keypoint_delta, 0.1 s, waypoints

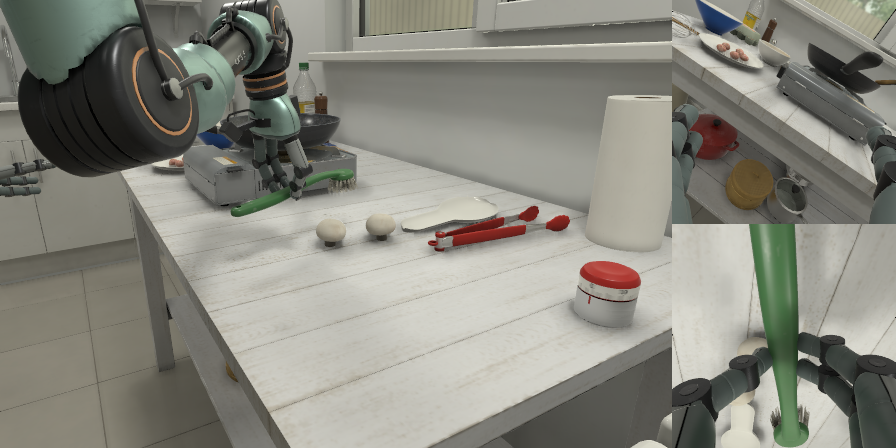R -76 190 722, 13 97 19, -70 -5 72, 16, tips 0 -17 145, 12 17 147, -12 16 146. L -600 218 945, 69 7 72, 67 -44 -60, 126, tips 0 75 145, 12 -74 147, -12 -74 147. Camera 1093, 0 33 94, 100 1 0

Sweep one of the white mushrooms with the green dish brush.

R497498510492499510512501490t500521490i500483494m500485494 L500500499500499499501498500
